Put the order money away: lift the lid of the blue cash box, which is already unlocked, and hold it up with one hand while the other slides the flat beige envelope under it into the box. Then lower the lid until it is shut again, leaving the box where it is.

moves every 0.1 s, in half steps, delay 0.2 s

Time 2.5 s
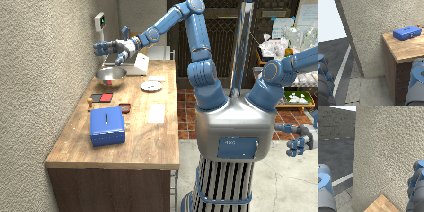C531 R449594508427512433432489572115t500428616i515570617m485570617e540569600 L606642435401513509510511599115t500572616i515429617m485429617e672579482

hold
R500504500 L500504500
R500516500e500516500 L500516500e500516500
R500532500e502534501 L500532500e499532502
R500544500e500544500 L500544500e500544500
R499552502e495546503 L500552500e501548496
R499548502e497544503 L500548500e501546496
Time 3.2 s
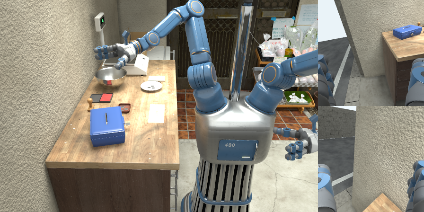C531 R449600508427512433432489572115t500428616i515570617m485570617e540573600 L606647435401513509510511599115t500572616i515429617m485429617e672583482

R500542500e499542502 L500542500e500542500
R500540500e500540500 L500540500e500540500
R500540500e500540500 L500540500e500540500
R500538500e503540499 L500538500e499540502
R500536500e504540499 L500536500e499538504
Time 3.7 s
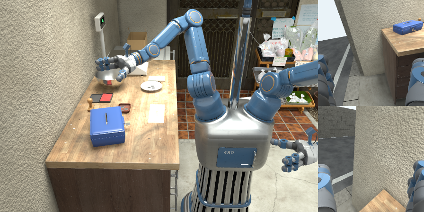C531 R449612508427511433432489572115t500428616i515570617m485570617e539585600 L606660435401513509510511599115t500572616i515429617m485429617e672595481

R500528500e507538498 L499528502e500534506
R500514500e505522497 L499514502e500518506
hold
hold
hold
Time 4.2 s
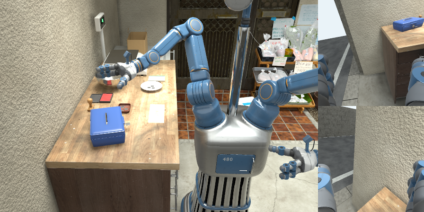C531 R449619508427511433432489572115t500428616i515570617m485570617e540594599 L605667435401513509510511599115t500572616i515429617m485429617e672604482

hold
L485502506501500496500t500499500i500501500m500501500
L467504512504502493500t500498500i500503500m500503500
R499500502 L441506521508504488500t500497501i500502501m500502501
L422510527509504484500t500491504i500507503m500507503
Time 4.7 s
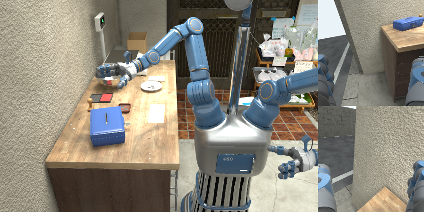C531 R449619508427512433432489572115t500428616i515570617m485570617e540594599 L603667436401514509511510599115t500571616i515430617m485430617e672604482

L410510531512506483500t500497500i500503500m500503500
L406510537513506481500t500493503i500506502m500506502
L403512540511506478500t500502498i500498498m500498498
L405512540511506478500t500499498i500501498m500501498
L406512543513506479500
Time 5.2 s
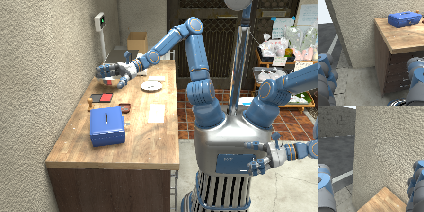C531 R449619508427512433432489572115t500428616i515570617m485570617e540594599 L581670444405528516516498599106t500565618i515436619m485436619e662599481

L407512545513506479500i500503499m500503499
L409512548513506481500t500497499i500504499m500504499
L410514550513504481500t500496500i500505500m500505500
L411514553511504478500t500495500i500505500m500505500
L414512556511506478500t500495500i500505500m500505500e420492506
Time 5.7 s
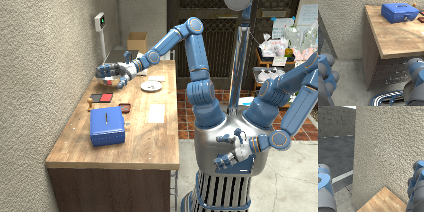C531 R449619508427512433432489572115t500428616i515570617m485570617e540594599 L555673456413543526520482596102t500563616i515439617m485439617e646597479

L417512561513506481500t500495500i500505500m500505500e419494509
L418514564513506481500t500495500i500505500m500505500
L420514564511506480500t500495500i500505500m500505500
L423514567511506480500t500495501i500505501m500505501
L428514573513506481500t500486500i500512500m500512500
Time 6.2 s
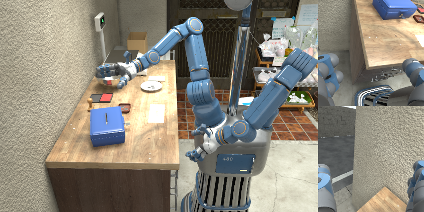C531 R449619508427512433432489572115t500428616i515570617m485570617e540594600 L532677473425555536521467592089t500557616i515445617m485445617e625595481

L431514576513504479500t500496500i500505500m500505500
L434516579513504479500t500497500
L437516583513506481500t500495499i500505499m500505499
L442516586513506481500t500488498i500510499m500510499
L448514588513506481500t500496500i500504500m500504500
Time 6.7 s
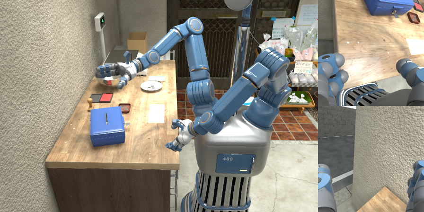C531 R449619508427512433432489573115t500428616i515570617m485570617e540594599 L512682493439563547517453586073t500549616i515453617m485453617e603597488

L452514589513506481500t500495499i500505500m500505500
L457516593513506481500t500500501i500500501m500500501
L463516595513506479500i500501500m500501500
L466514596513506479500t500498500i500502500m500502500e444520555
L470514598511506480500t500496500i500503500m500503500
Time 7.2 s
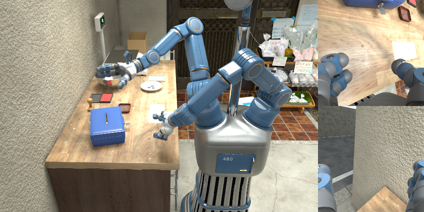C531 R449619508427512433432489572115t500428616i515570617m485570617e540594599 L499686518454567558512440579060t500541616i515459617m485459617e585602499

L475516601513506481500t500498500i500502500m500502500
L480514599513504481500t500496500i500503500m500503500
L486512594512504483500t500489497i500509498m500509498
L492512590511504485500t500497500i500504500m500504500
L494512584509504484500t500494498i500505499m500505499
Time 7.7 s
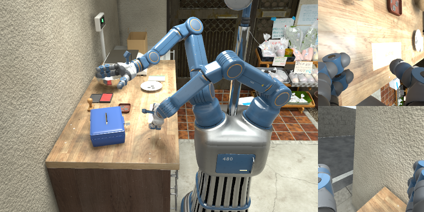C531 R449619508427512433432489572115t500428616i515570617m485570617e540594600 L492690545470567568504430571054t500538616i515462617m485462617e572608513

L495510578509506484500t500501501i500500501m500500501
L499510573509506486500t500498500i500501500m500501500
L500510570509504486500t500492498i500507499m500507499
L502508566508502488500t500499501i500503501m500503501
L502506553508502490500t500496499i500504499m500504499
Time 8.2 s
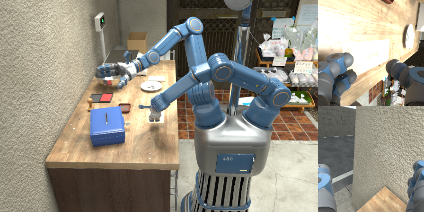C531 R449619508427512433432489572115t500428616i515570617m485570617e540594600 L491693567483564575496424565044t500533615i515466617m485466617e564615523

L502504539506502494500t500503502i500500501m500500501
L500502519503502497500t500502501
hold
hold
hold
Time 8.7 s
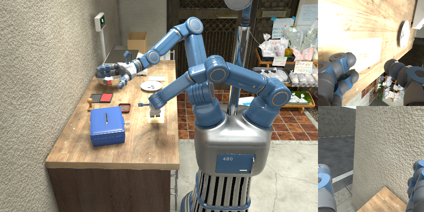C531 R449619508427512433432489572115t500428616i515570617m485570617e540594600 L491695577489561578491421561039t500531616i515470617m485470617e561619529

hold
Le501504484
Le502508469
Le503510465
L497504501e504512470
L495518509
L492528512
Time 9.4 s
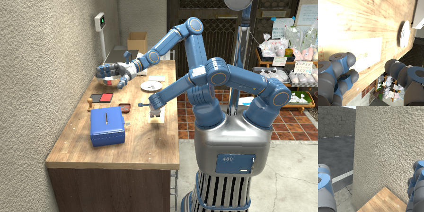C531 R449619508427512433432489572115t500428616i515570617m485570617e540594600 L491695577489561578492421561040t500532616i515469618m485469618e562620524

L494530511
L496528507
L497524503499498502500
L501520496
L509510478500500500500
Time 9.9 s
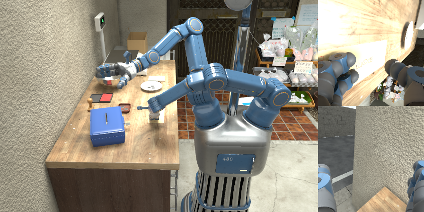C531 R449619508427512433432489572115t500428616i515570617m485570617e540594599 L489701579489561578492421561040t500532616i515469618m485469618e559627523

L516506459
L519504443
L521504435i500497501m500496501
L525504430i500496501
R501504503502500501500t500501500i500499500m500499500 L526504426m500495501
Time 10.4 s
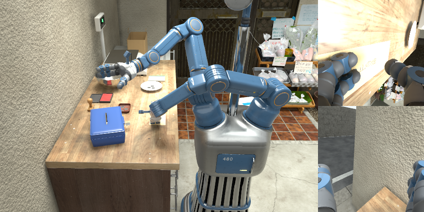C531 R449619508427512433432489572115t500428616i515570617m485570617e540594600 L492703572489562578492421561037t500532616i515472617m485472617e561626518

R502512507505496504500t500503501i500497501m500497501 L527504425i500495501m500494501
R501522515510492508500t500502500i500497500m500497500 L525504422
R503536522517488512500t500505502i500496501m500496501 L525504424m499493501
R505546529520486515500t500499499i500500499m500500499 L527506425i499495501
R508552532524484516500t500503500i500498500m500498500 L527506423i499495501
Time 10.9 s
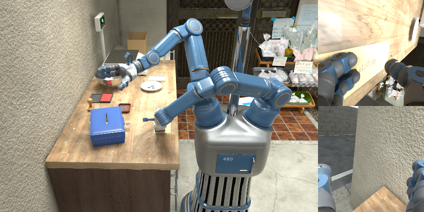C531 R449622510428512431430484570115t500431616i515568618m485568618e540597602 L498703553488561578492421561038t500532616i515471617m485472617e566623506

R508554532526484517500t500506502i500495501m500495501 L528506421i499494500m499493501
R508556534525484519500t500500499i500500499m500500499 L528506421
R508556534524484518500t500503499i500497499m500497499 L527506423m500492501
R508554534524484516500i500498499m500498499 L527506423i500494501
R505554535526484517500t500507499i500496499m500496499 L527506425
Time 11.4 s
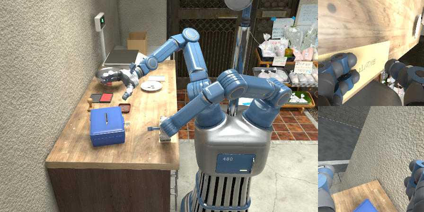C531 R452636519436517425426459553107t500435617i515564618m485564618e539614614 L505703533488562578492421561038t500532616i515471617m484471617e572622496

R506554533526482517500t500504500i500496500m500496500 L526506426i500494502m500492502
R505554535526482517500t500504500i500495500m500495500 L522506432
R505554535526484517500t500504500i500495500m500495500 L521506435i500494502m500492502
R505554535526484517500t500504500i500495500m500495500e515546511 L520504445
R508552534526484517500t500504500i500495500m500495500e515528505 L514496463
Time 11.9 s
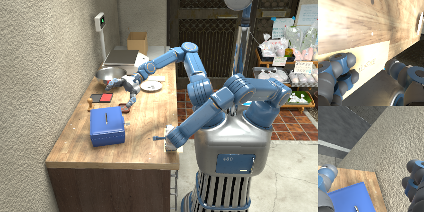C531 R454651528446525420428436528098t500439616i515560617m485560617e541635623 L511703514489562578492421561039t500532616i515470617m485470617e577624488

R507552536526484517500t500508500i500495500m500495500e520514504 L509486480
R507552538525484519500t500504500i500495500m500495500e518504502 L507476492502498501500
R507552538525482519500t500508500i500495500m500495500e515498501 L509476497503492503500i500502499m500502499
R507552538526482517500t500504500i500495500m500495500e509494499 L516486497505482504500i500504499m500505499
R505552537526484517500t500508500i500495500m500495500e510496501 L525496495509474505500i500505499m500506499
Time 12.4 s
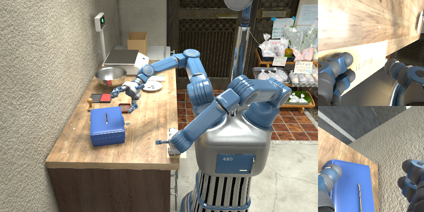C531 R455666538453536420438421501084t500446616i515553617m485553617e545644625 L514700506488561578491421561045t500532616i515465619m485464619e581623485

R504550539525484519500t500504500i500495500m500495500e510500501 L529500495510470508500t500497499i500504499m500504499
R505550542525484519500t500505500i500491500m500491500e509496499 L531502495510468509500t500499500i500502500
R505550544526484517500t500505500i500495500m500495500e505490497 L533504496511466510500t500498499i500502499m500502499
R503546543526484517500i500495500m500495500e503482497 L533500496511464510500t500496499i500504499m500505499
R502542539524484516500t500505500i500495500m500495500e501484498 L533500494511464510500t500501500i500501500m500501500
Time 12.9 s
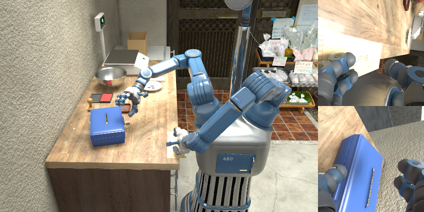C531 R457680549458547422455415473070t500453616i515546617m485546617e548644625 L521699505466554577483416552039t500530616i515469617m485469617e593616478

R501536534519486513500t500505500i500495500m500495500e498490499 L533502496511466510500t500498500i500502500m500502500
R500524525514490509500t500505500i500495500m500495500e498490499 L533502496511466510500t500501501i500500501m500500501
R499516516510496508500t500505500i500495500m500495500e499488497 L531504495512466508500t500499500i500501500m500501500e579528463
R500506506505498504500t500507498i500495499m500495499 L533504496512466508500t500501500e583540464
R501500503t500502500i500499500m500499500 L531502495510466509500i500501500m500501500
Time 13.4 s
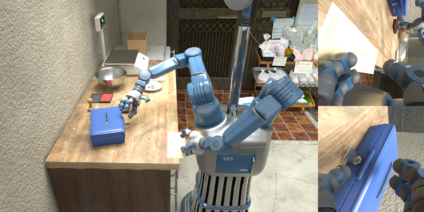C531 R457690559461556427471417452057t500460616i515539617m485539617e549641625 L530699504437542566477409535035t500529615i515471617m485471617e614618467

Ri500499500m500499500 L528502497510468509500
L524502497508474507500
Rt500499500i500499500m500499500 L518500497506482506500
L511500499503488503500t500500501
hold
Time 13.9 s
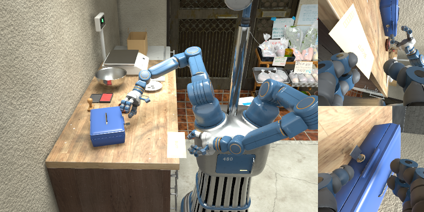C531 R457691560461557428473418449050t500463616i515536617m485536617e549640625 L538700503417531547475405519035t500530615i515472617m485472617e638634458

hold
L500500500
hold
R497502495 L502506501501498503500t500499500i500501500m500501500
R491508489e480488498 L504518501503492503500
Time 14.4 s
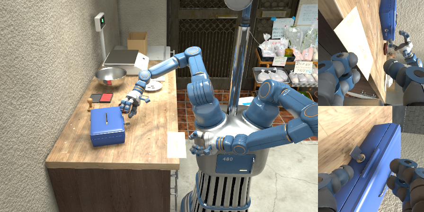C531 R457691560461557428473418450050t500463616i515536617m485536617e549640625 L539700503415529543476404516035t500530616i515472617m485472617e644639457

R485512482e468476494 L504534501505486504500
R483514482e466478493 L504546501506482506500t500496498i500502499m500502499
R482512484 L497550501506482506500t500496500i500504500m500504500
R480504489500502500500 L482538503505488504500t500498499i500501500m500501500
R484498493e478488495 L468522502504492501500t500500501
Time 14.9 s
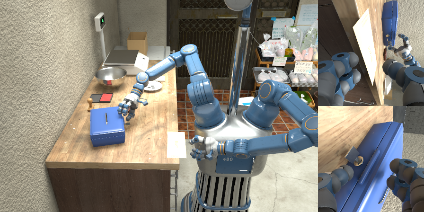C531 R454694556461557428473418450050t500463616i515536617m485536617e543637624 L540709503409524535478403510032t500528616i515473617m485473617e646651456

R489490496 L461510502t500497500i500504500m500504500
R496482499 L464504501t500498500i500502500m500502500e466510500
R498474499 L472500501t500499500i500501500m500501500
R498464499 L483500501t500495500i500505500m500505500
R494456498502498501500t500503500 L491500501
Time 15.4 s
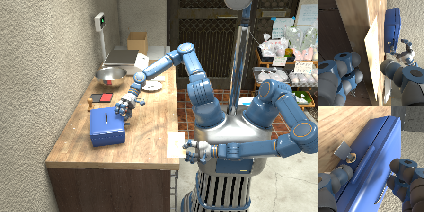C531 R451692555461557428472418450052t500461616i515536617m485536617e539634623 L531713504407522531479402506026t500525616i515476617m485476617e638657455

R490448497 Lt500495500i500505500m500505500
R482442496501496498500 Lt500495500i500505500m500505500
R475436494503496499500t500504499 Lt500495500i500505500m500505500
R467434491503496499500 Lt500495500i500505500m500505500
R459434491502496501500 Lt500495500i500506501m500506500
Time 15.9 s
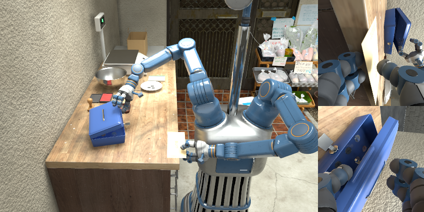C531 R448678554463559428473419448051t500462616i515536617m485536617e538627621 L530713504407522531479402506016t500519616i515481618m485481618e635658455

R453438489502494501500 Lt500495500i500507503m500507503
R453446489t500502500 Lt500495500i500508502m500507502
R455454490501496498500 Lt500495500i500508499m500508500
R459460491503496499500 Lt500495500
R463468492 Lt500497498
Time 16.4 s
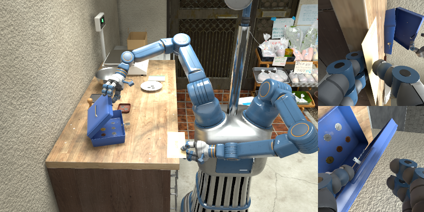C531 R437662551466560428474420445049t500464616i515536617m485536617e529619616 L530713504407522531479402506003t500513616i515488621m485487621e635657455

R467476491500498500500 Lt500495496i500506497m500506497
R473480493500498500500 Lt500493495i500508496m500509496
R478486495t500499500
R490494499
R497498501
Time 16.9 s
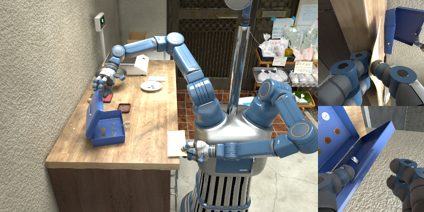C531 R428655549468562428475421444049t500464616i515536617m485536617e520617611 L529713504407522531479402506000t500510615i515493619m485493619e635657455

hold
hold
L496482499499502497500
L492462499497506495500
L484446503499508491500
Rt500499500 L475438505498510487500
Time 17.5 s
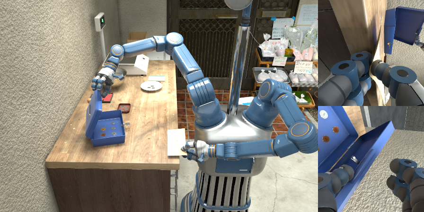C531 R428654549468562428475421444050t500463616i515536617m485536617e519616610 L529712504408523531478403507000t500510615i515493619m485493619e635656455

L461434510497514482500
L446434516498516480500
L432440522497516478500
L424446528497514478500
L417454534496508480500
